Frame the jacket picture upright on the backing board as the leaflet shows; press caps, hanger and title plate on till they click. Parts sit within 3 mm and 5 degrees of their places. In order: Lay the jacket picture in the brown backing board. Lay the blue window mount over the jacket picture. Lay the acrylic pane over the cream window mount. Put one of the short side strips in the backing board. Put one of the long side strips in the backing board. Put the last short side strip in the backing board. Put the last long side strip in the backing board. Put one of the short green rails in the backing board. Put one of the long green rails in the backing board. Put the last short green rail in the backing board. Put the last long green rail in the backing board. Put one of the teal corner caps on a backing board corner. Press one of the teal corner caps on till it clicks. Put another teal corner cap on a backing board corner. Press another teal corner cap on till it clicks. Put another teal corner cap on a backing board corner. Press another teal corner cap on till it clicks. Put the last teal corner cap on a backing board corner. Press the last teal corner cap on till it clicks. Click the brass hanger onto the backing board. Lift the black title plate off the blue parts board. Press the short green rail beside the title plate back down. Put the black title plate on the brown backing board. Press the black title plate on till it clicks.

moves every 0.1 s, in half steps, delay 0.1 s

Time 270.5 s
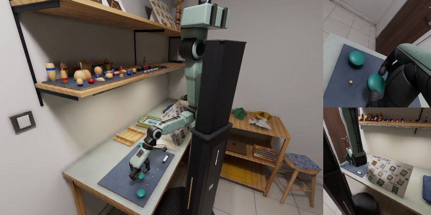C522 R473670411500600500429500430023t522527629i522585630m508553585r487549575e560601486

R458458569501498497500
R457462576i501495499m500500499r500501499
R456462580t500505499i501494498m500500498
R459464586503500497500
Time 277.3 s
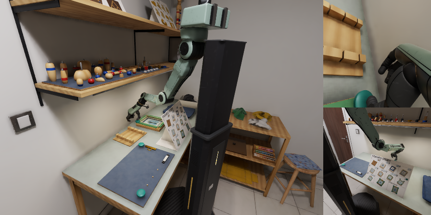C522 R435668576495599515410502456037t520518637i520595639m508553590r487549579e510587517

R502512499
R502514499
R500516500
R500518500
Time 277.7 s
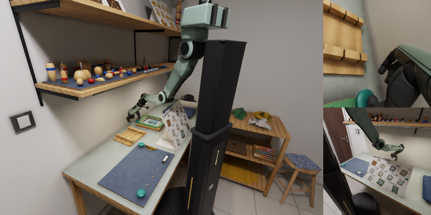C522 R435669576496599515410503456036t520519636i520595639m508553590r487549579e510586518

R499518498t501498502
R499516498
R499500498
R499486498
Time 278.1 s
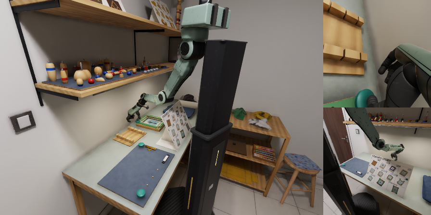C522 R435669576497599516410504457036t520518636i520595639m508553590r487549579e509586518

R500484500t501498502
Rt499500500
hold
Rt500501499
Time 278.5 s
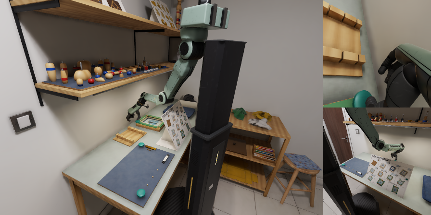C522 R435667576496599515410503456038t520517638i520595639m508553590r487549579e510587517

R500498500t500502497i500499498
R500486500t500503500i500497500m500500499
R502472499t500501499i500499499m499500500
R506456493499506498500
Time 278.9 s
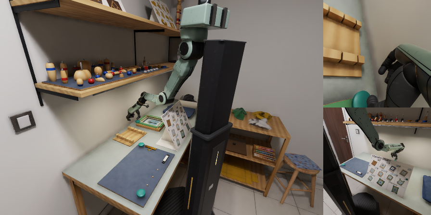C522 R435665576495599515410502456035t520519637i520593638m508553589r487549579e511588517

R510446487497512497500
R513438479497518497500
R515434474497522497500m501500500
R519434468496526495500
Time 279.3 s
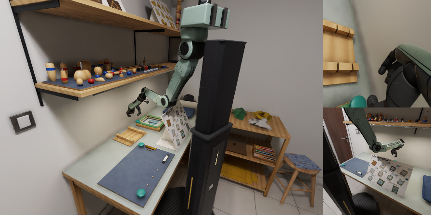C522 R438652572498599514406503466035t520519636i520593637m507553589r487549579e515591511

R523434462496532495500
R525434457496534495500
R527444447495540498500
R527458438496550500500
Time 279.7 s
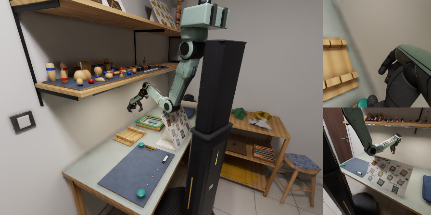C522 R443638564504599511401505490035t520519636i520593637m508553589r487549579e521597500

R528470429496554500500
R525488428498554501500
R523508427499554503500
R521518428499554503500
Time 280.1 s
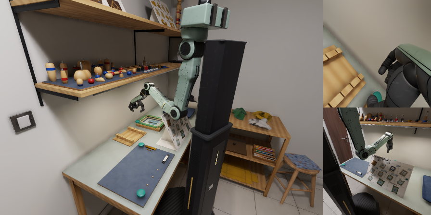C522 R449633548506600506405504531035t520519636i520593637m508553589r487549579e531602484

R516528432501550502500
R514536437501546502500
R513540440499546503500
R512540442499544503500
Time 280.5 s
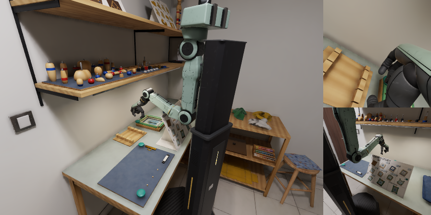C522 R453639533506600504423502564035t520519636i520593637m508553589r487549579e544603471

R510542443499542503500
R512542442499542503500
R514544442499542503500
R515544439497544503500
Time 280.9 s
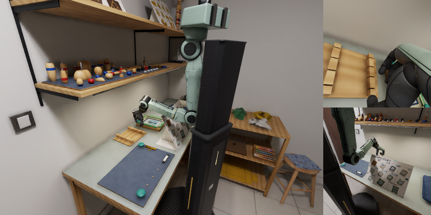C522 R456649520505600502449501586035t520519636i520593637m508553589r487549579e553602468

R517544438497544503500
R520544437499544503500
R521544434497546503500
R521544438497542503500
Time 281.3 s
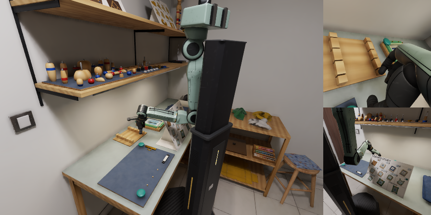C522 R460658506502600501481499598035t520519636i520593637m508553589r487549579e555602471

R518544446498536501500
R515542459498528501500
R511540471496518502500
R507534482496510500500
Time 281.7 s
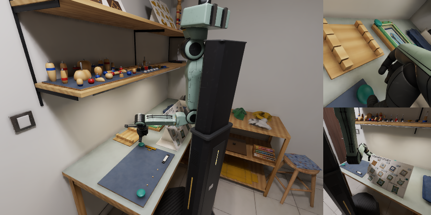C522 R464668496500600501505499600035t520519636i520593637m508553589r487549579e552603473

R503526492497506499500
R501516497
hold
hold
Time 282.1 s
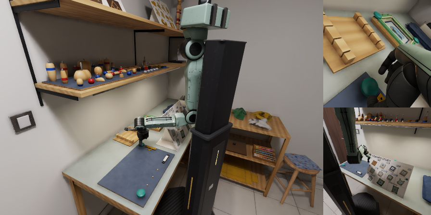C522 R465673494500600500509500600035t520519636i520593637m508553589r487549579e551603473

R500504500t500500499
R500518500t501503494i501497494
R498532501t502505493i502496493
R497532499i501496495
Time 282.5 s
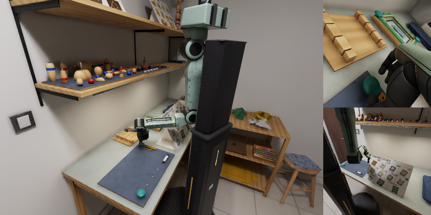C522 R465675494500600500509500600032t521521632i521591633m508553589r487549579e551603473

R499526498t501503498i501496498
R500516500t500502500i500495500
Rt500502500i500495500
Rt500498501i500500501
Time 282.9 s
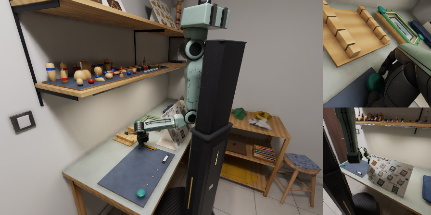C522 R465680494500600500509500600025t522525629i522586630m508553589r487549579e549603473

Rt500502501i500497499m500500499r500500499
R500502500t500507499i501493497m500499496r500500496
Rt501511498i502490496
Rm500500496r500500496
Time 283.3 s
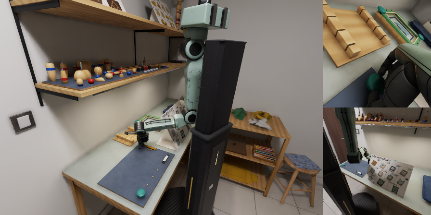C522 R464680494500600500509500600024t522525629i523584630m508552587r487549577e549603473

Rt502512496i502489497m500500496r500500497
R500498500m500500496r500500497
R500488500m500500496r500501497
R501474502m500500496r500501497
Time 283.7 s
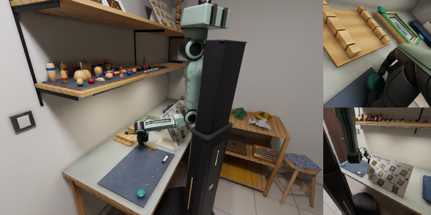C522 R465680494500600500509500600023t523526629i523584630m508552582r487549573e549603473

R500458511
R501446522500498500500t500511496m500501497r500501497
R503444542500494500500
R504444564500492500500
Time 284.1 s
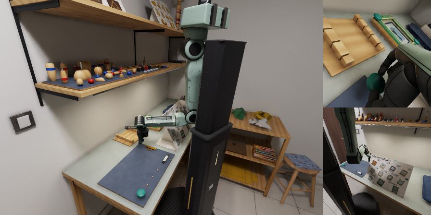C522 R465670497500600499508501600023t522526629i523584630m508553577r487550569e551603473

R504442583500490500500m500501499r500501499
R503440597502490499500
R505442601502490499500
R504444599503488501500
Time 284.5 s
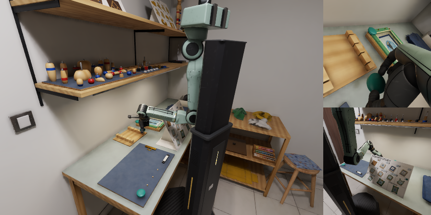C522 R465657516500600498500502600024t522526629i523584630m508554576r487551568e554602470

R503442601503488501500
R504440605503488501500
R503442608502488499500
R501446608502490499500
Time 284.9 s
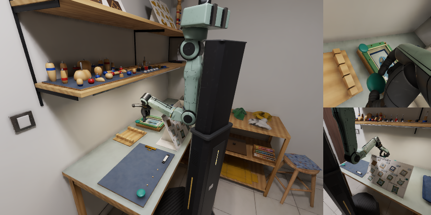C522 R466644539500600498491502600024t522526629i523584630m508554576r487551568e549603469

R500450609500490500500
R499456614500490500500
R500466616500490500500
R499478618502490499500
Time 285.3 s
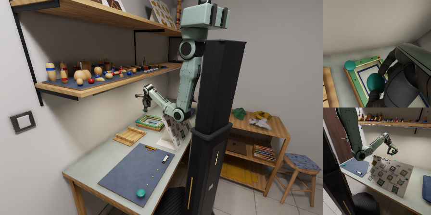C522 R466634563500600496483504598024t522526629i523585630m508554576r487551568e536603478

R496496620502492499500
R492514617502494499500
R490534613503494501500
R492552606503496501500
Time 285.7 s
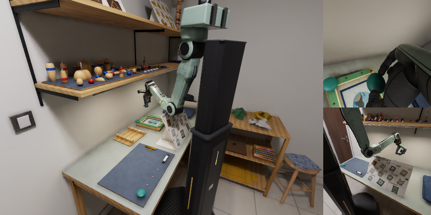C522 R465635589501600496476504597024t522526629i523585630m508554576r487551568e526599494

R493564595504498500500
R495570583505498502500
R495572570505498502500
R498570560505498502500
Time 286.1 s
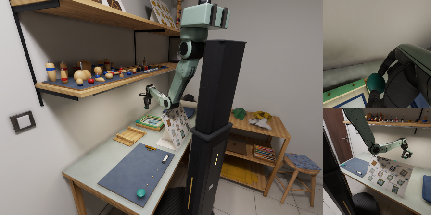C522 R464649610501600496474504596024t522526629i523585630m508554576r487551568e520594508

R498564546505498502500
R498558536505500502500
R498552525505500502500
R498544516
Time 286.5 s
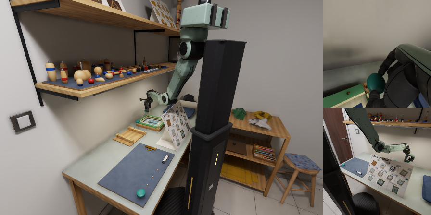C522 R463662620500600498473502596024t522526629i523585630m508554576r487551568e517589518

R499534507
R499524503
R498516501
hold
